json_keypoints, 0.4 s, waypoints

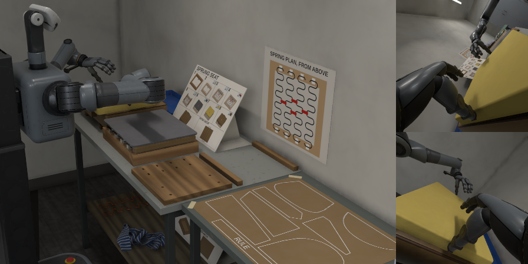R 517 227 138, 8 44 -89, 15 88 45, 89, tips 17 -6 124, 28 100 125, 6 100 125, -13 40 66. L 543 505 150, 50 -49 -71, -17 75 -64, 90, tips 17 6 123, 28 -100 125, 6 -100 125, -17 -100 121. Base. Camera -581 -1996 960, 52 77 -38, 83 -56 1
{"right": {"points": [508.1, 174.4, 245.5, 509.2, 179.1, 113.7, 525.8, 275.4, 162.6], "thumb": [17.2, -6.0, 124.0], "index": [28.4, 99.7, 124.8], "middle": [5.6, 99.8, 124.5], "ring": [-13.1, 40.2, 66.4]}, "left": {"points": [482.7, 564.6, 235.2, 534.0, 546.5, 115.0, 552.2, 464.1, 185.3], "thumb": [17.3, 6.4, 123.5], "index": [28.4, -99.5, 124.7], "middle": [5.6, -100.2, 124.5], "ring": [-17.4, -100.1, 121.0]}, "base": [0.0, 0.0, 0.000]}

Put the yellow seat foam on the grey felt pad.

{"right": {"points": [509.1, 176.6, 228.7, 509.5, 182.0, 97.1, 525.6, 277.9, 146.1], "thumb": [17.1, -6.1, 124.1], "index": [28.0, 99.7, 124.8], "middle": [5.6, 99.9, 124.5], "ring": [-13.3, 40.2, 66.5]}, "left": {"points": [482.2, 562.1, 216.5, 533.6, 543.9, 96.2, 551.8, 461.6, 166.6], "thumb": [17.2, 6.6, 123.4], "index": [28.8, -99.7, 125.2], "middle": [5.6, -100.5, 124.5], "ring": [-17.7, -99.9, 121.1]}}
